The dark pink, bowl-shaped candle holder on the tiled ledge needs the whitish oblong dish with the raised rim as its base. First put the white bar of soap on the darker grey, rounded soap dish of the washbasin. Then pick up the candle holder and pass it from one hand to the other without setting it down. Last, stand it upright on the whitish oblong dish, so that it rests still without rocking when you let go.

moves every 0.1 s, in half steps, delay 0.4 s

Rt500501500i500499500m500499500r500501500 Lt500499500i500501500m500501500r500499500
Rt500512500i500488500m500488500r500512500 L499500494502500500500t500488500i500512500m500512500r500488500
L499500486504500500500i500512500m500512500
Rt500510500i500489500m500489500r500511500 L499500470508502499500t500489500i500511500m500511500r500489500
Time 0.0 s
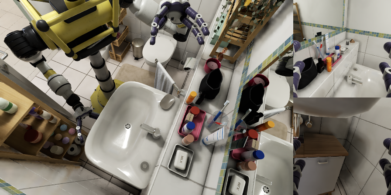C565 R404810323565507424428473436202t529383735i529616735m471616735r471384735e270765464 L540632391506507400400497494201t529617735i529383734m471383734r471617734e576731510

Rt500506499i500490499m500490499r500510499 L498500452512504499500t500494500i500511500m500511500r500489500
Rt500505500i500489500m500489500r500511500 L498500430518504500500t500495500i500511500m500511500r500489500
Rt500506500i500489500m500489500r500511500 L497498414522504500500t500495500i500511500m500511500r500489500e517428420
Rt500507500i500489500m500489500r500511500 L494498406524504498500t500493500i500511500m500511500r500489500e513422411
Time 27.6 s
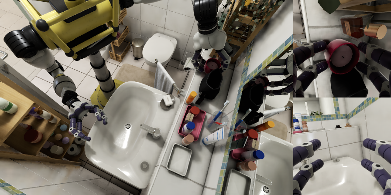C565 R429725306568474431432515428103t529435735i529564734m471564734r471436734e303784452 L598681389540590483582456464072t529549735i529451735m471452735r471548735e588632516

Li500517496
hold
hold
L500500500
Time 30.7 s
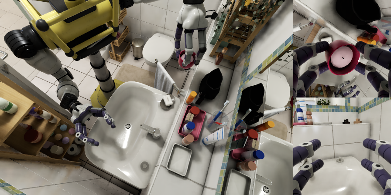C565 R446718298578486439438502421103t529435735i529564734m471564734r471436734e324791438 L554654378507590458513457411064t530545733i529455734m471456734r471544733e586627515

R566436498506480518500 L472492450498532500500
R566432500506478518500 L473494446498532500500
R566428502504476518500 L477500444498534500500
R562428503501474516500 L479500444496534500500
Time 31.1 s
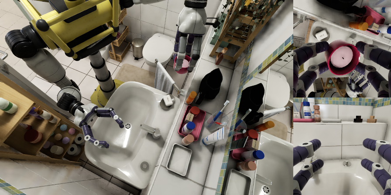C565 R462708296585500448448496415103t529435735i529564734m471564734r471436734e342794409 L547652368496590457491457410064t530545733i529455734m471456734r471544733e585627506

R561422507499472516500 L477502442496534500500
R563422509499468514500 L479504442496534500500
R563418511499466514500 L483508439498536500500
R561424511499464512500 L485512441498536500500
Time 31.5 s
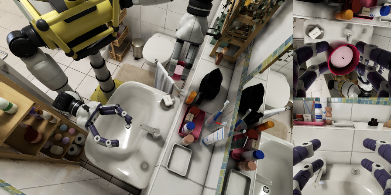C565 R477693297592513463464493407104t529435735i529564734m471564734r471436734e363785371 L540651355483590461466457416064t530545733i529455734m471456734r471544733e583629490

R560422517499464510500 L487514443498538500500
R558428521501462508500 L491520445496538500500
R557432527502462506500 L493526446496538498500
R557436529506462503500 L498530448498536498500
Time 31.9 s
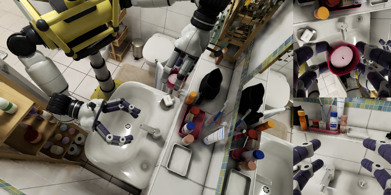C565 R490677300596523484486489402104t529435735i529564734m471564734r471435734e377767343 L536653343473590466445457428064t530545733i529455734m471456734r471544733e578631475

R553442534508464503500 L500530454498534498500
R549448536508466503500e560428479 L503530460498532498500
R545456536508470503500 L504526472498526498500
R539464531508476501500 L502518482498516498500t499491498i501516496m501516496r501485497
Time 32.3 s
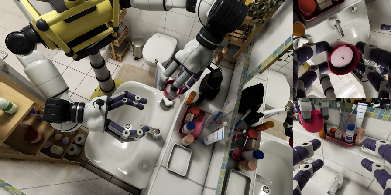C565 R502663307595529511514491401104t529435735i529564734m471565734r471435734e389748328 L534658333463590475427456447064t530545733i529455734m471456734r471544733e571635459

R528474524506484501500 L501508492498506496500
R517484517504490500500
R507492509502496500500
R502498502
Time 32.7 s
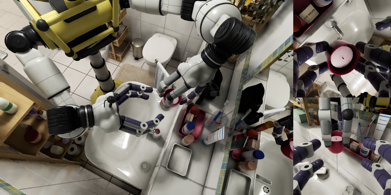C565 R510655314590531531534497406104t529435735i529565734m471565734r471435734e398737325 L534663327458589483419455463064t530545733i529455734m471456734r471544733e565637450

Li501516496m501516496r501485497
Li501516496m501516496r501485497
Li501516496m501516496r501485497
R510502503 Li501516496m501516496r501485497
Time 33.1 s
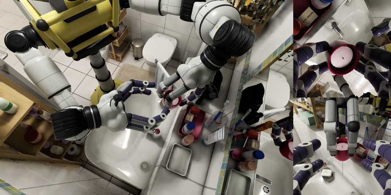C565 R513652317587531539541500409104t529435735i529565734m471565734r471435734e403731324 L534663326460590482418456464064t530545733i529455734m471456734r471544734e564637448

R525506510t500502500i500498500m500498500r500502500 Li501516496m501516496r501485497
R548512520500500502500t500505500i500495500m500495500r500505500 Li501516496m501516496r501485497
R569518530 Li501516496m501516496r501485497
R575522534t500501500i500498500m500498500r500502500 Li501516496m501516496r501485497
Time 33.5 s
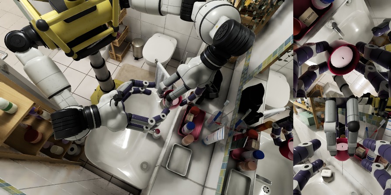C565 R514652317587530538540500408104t529435735i529565734m471565734r471435734e403731324 L534663326460590482418456464064t530545733i529455734m471456734r471544734e564637449

R567524528t500508499i500488499m500488499r500512499 Li501516496m501516496r501485497
R548518520t500502500i500497500m500497500r500503500 Li501516496m501516496r501485497
R527510512i500499500m500499500r500501500 Li501516496m501516496r501485497
R513504507i500504501m500504501r500496501 Li501516496m501516496r501485497
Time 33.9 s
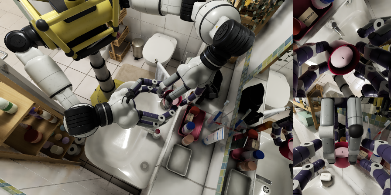C565 R524655322587531539541500409095t529439735i529561734m471561734r471439734e406731326 L534663326460590482418456464064t530545733i529455734m471456734r471544734e564637449

Ri500503500m500503500r500497500 Li501516496m501516496r501485497
Li501516496m501516496r501485497
Li501516496m501516496r501485497
Rt500502500i500498500m500498500r500502500 Li501516496m501516496r501485497
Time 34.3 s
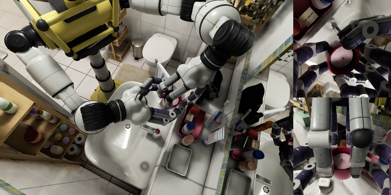C565 R533658326587531539541500409089t529442735i529557734m471557734r471443734e410731330 L534663326460590482418456464064t530545733i529455734m471456734r471544734e564637448

R502500500t500512500i500488500m500488500r500512500 Li501516496m501516496r501485497
Li501516496m501516496r501485497
R502500502t500512500i500488500m500488500r500512500 Li501516496m501516496r501485497
Rt500512500i500488500m500501500r500499500 Li501516496m501516496r501485497
Rt500511500i500488500 Li501517496m501516496r501485497
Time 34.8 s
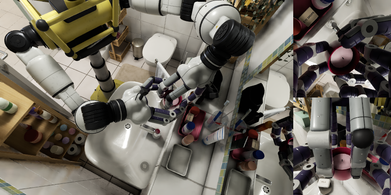C565 R534658326587531538540500408091t529442735i529558734m471558734r471442734e410732331 L534663326460590482418456464064t530545733i529455734m471456734r471544734e564637449

Rt500500499i500499500m500495499r500505499 Li501517496m501516496r501486497
Rt500500498i500496498m500487498r500513498 Li501517496m501516496r501485497
Rt500504497i500491496m500480496r500520496 Li501516496m501516496r501485497
Rt500509497i500486495m500478495r500522495 L500500500t500493499i501512497m501511497r501490498
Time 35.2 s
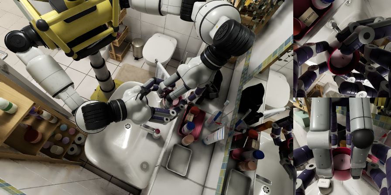C565 R534658326587531538540500408057t529459735i529542735m471552735r471448735e410732331 L534663326460590482418456464064t530545733i529455734m471456734r471544734e564637449

Ri500490497 L500500498t500498499i500503499m500503499r500497499
R502502500 Lt500501500i500499500m500499500r500501500
Rt500501500i500499500 Lt500504500i500497500m500497500r500503500
L500500500t500506500i500495500m500494500r500506500
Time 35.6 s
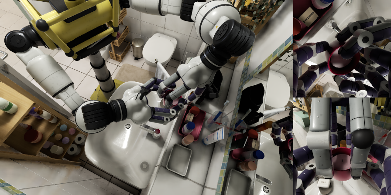C565 R534658326587531538540500408049t529462733i529537733m471551735r471449735e410732331 L534663326460590482418456464064t530545733i529455734m471456734r471544734e564637449

Lt499512500i500489500m500488500r500512500
Lt499509501i500489501m500488501r500511501
Lt500505501i500493501m500492501r500507501
L502496500i500499501m500498501
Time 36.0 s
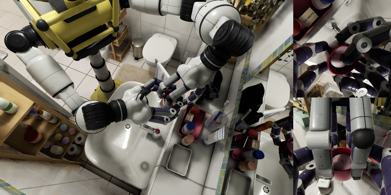C565 R534658326587531538540500408033t529468731i529527730m471551734r471449734e410732331 L534663326460590482418456464068t530546733i529453734m471454734r471545734e564637448

L504484502i500501500m500501500
R498498500 L508464505m500502500
L515438509
L515422517500498500500
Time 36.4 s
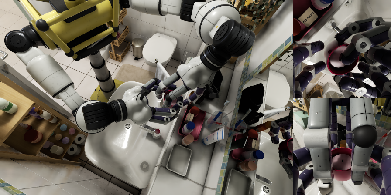C565 R534658326587531538540500408033t529469731i529527730m471551734r471449734e410732331 L534663326460590482418456464090t529557734i529442735m471441735r471557734e564637448

L507424536500492502500
R500498498 L493444557498486502500e537478561
R501494492500502500500e504494502 L480466578496478502500
R500488480500506500500 L470480595497472506500
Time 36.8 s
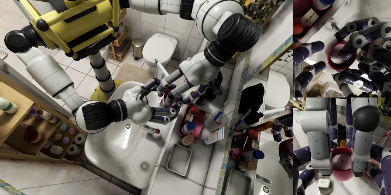C565 R534658326587531538540500408033t529469731i529527730m471551734r471449734e410732331 L536657327459590482418456464088t530557734i529443735m471443735r471557735e563633448

R499484460500512500500 L463488604495472508500
R499482438500516498500 L462488602495472510500
R499484420502520496500 L462488600497472510500
R500490408502526496500 L466490593499476512500
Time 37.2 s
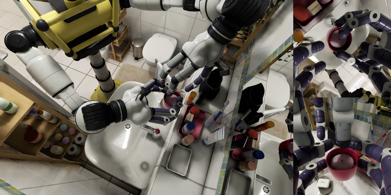C565 R534658325587531538540500408033t529469731i529527730m471551734r471449734e410732331 L536644337461589477422455456088t530557734i529443735m471443735r471557735e568628459

R502498400500530496500 L472494575501482510500
R502506400500530496500 L482496548501490508500
R503514397500530496500 L492498521
R503520397500530496500 L497502506504502504500
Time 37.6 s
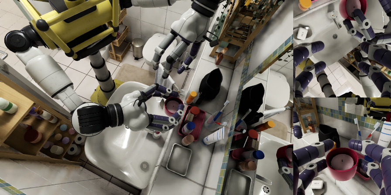C565 R534655313591530529530500405033t529469731i529527730m471551734r471449734e409730328 L528641357465586464436450442088t530557734i529443735m471443735r471557735e582631484

R503524397500530496500
R502526403500528496500
R503524415500526498500
R504522427500524498500
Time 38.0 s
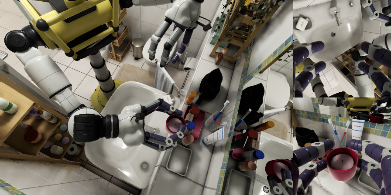C565 R535656289596527509509500400033t529469731i529527730m471551734r471449734e404731325 L524640368466584458444446437088t530557734i529443735m471443735r471557735e585633496

R504514451498518498500
R501510470498512498500
hold
R500502496
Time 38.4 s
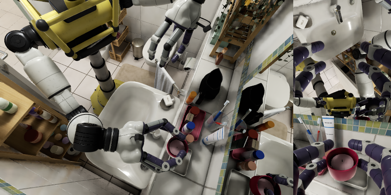C565 R536661269596526492492501400033t529469731i529527730m471551734r471449734e402732324 L524640368465585460444447436088t530557734i529443735m471443735r471557735e585633495

hold
hold
hold
hold
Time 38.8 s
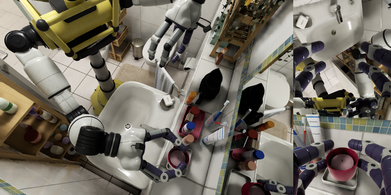C565 R536663263596525486486500401033t529469731i529527730m471551734r471449734e401733325 L524640368465585460444447436088t530557734i529443735m471443735r471557735e585633495

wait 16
R508506501
R516514501
R526528500
R528536500500502500500
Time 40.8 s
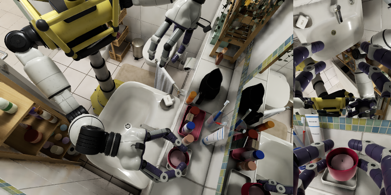C565 R536663263596525486485500401033t529469731i529527730m471551734r471449734e401734325 L524640368465585460444447436088t530557734i529443735m471443735r471557735e585633495

R520540500
R508534501
R500526500
R500518500
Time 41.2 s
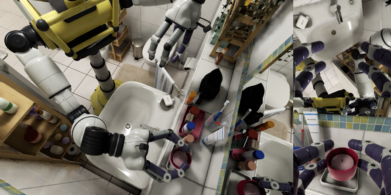C565 R540667263596526486485500401033t529469731i529527730m471551734r471449734e402734326 L524640368465585460444447436088t530557734i529443735m471443735r471557735e585633495

R500508500
R500502500
hold
hold
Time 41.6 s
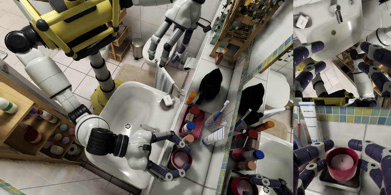C565 R542674263596525485484500401033t529469731i529527730m471551734r471449734e401739329 L524640368465585460444447436088t530557734i529443735m471443735r471557735e585633495

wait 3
R500502500
R500506498500498502500
R500508498
R498506498
R498508502
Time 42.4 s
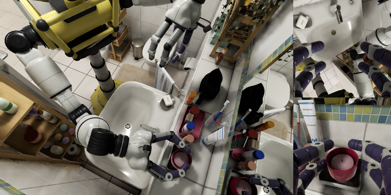C565 R542674263596525485484500401033t529469731i529527730m471551734r471449734e401739329 L524640368465585460444447436088t530557734i529443735m471443735r471557735e585633495

R500508502
R500512500
R500498500
hold
